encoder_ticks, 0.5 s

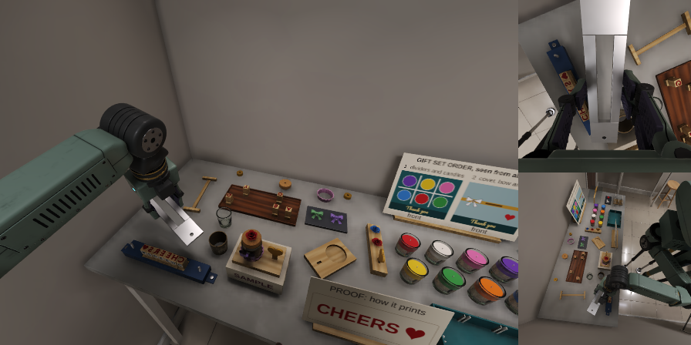R joints -115 103 71 119 84 91 -75, 505 369 145, 18 23 -96, 92 -37 9, 47. Torso joints 618. Base. Camera 237 28 539, 74 26 -62, 33 -94 0
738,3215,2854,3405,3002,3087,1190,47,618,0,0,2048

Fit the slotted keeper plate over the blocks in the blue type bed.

684,3178,2888,3416,2936,3140,1036,43,617,0,0,2048
